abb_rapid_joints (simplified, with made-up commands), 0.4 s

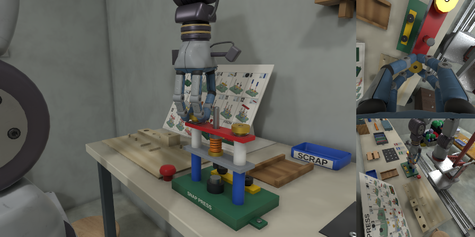R joints -13 5 128 0 46 169, 665 85 992, 0 0 -100, -92 -40 0, 0, tips 19 -4 144, 18 8 145, -18 10 146, -18 -10 146. Torso joints 374. Camera 325 -316 1104, 57 79 -22, 81 -59 -2
MoveAbsJ [-12.8,5.1,128.3,0.3,46.5,169.2], v10, fine, tool0;
g_MoveTo 0.0;
Set_thumb [19.5,-3.8,144.2];
Set_index [18.4,8.0,145.1];
Set_middle [-18.4,10.5,146.2];
Set_ring [-18.4,-10.5,146.1];
Set_torso [373.7];

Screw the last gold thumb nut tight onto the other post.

MoveAbsJ [-13.0,4.5,127.8,-0.2,47.4,157.6], v20, fine, tool0;
g_MoveTo 26.3;
Set_thumb [18.1,-21.6,146.8];
Set_index [18.4,21.2,146.9];
Set_middle [-18.4,21.3,146.5];
Set_ring [-18.4,-20.9,146.7];
